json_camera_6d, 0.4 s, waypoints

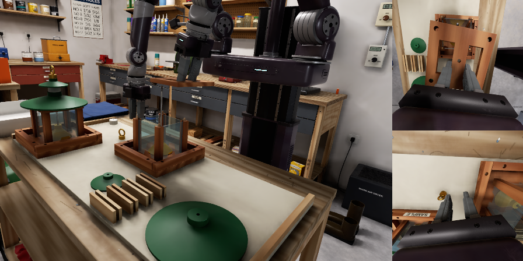R -230 -55 974, -7 95 31, 88 20 -43, 28. L -28 -149 730, -24 85 47, 75 -14 64, 29. Base. Camera 1175, 7 -95 -31
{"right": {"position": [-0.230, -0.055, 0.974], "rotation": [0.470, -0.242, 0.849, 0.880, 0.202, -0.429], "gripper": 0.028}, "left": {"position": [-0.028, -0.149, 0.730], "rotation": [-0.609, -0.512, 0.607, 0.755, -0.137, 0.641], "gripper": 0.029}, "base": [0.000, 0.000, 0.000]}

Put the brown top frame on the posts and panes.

{"right": {"position": [-0.230, -0.055, 0.974], "rotation": [0.470, -0.242, 0.849, 0.880, 0.203, -0.429], "gripper": 0.028}, "left": {"position": [-0.085, -0.171, 0.772], "rotation": [-0.698, -0.514, 0.499, 0.659, -0.187, 0.728], "gripper": 0.019}, "base": [0.000, 0.000, 0.000]}
